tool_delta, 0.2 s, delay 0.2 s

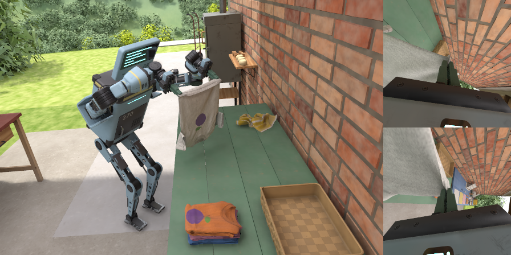R -107 488 1369, 60 47 -65, 32 -88 -34, 3. L 98 486 1570, 60 48 -64, 33 -88 -35, 3. Base. Camera 1717, -4 45 89, 100 9 0

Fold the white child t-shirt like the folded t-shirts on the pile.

R538529565499501500497 L538529562499501500497 B500500500
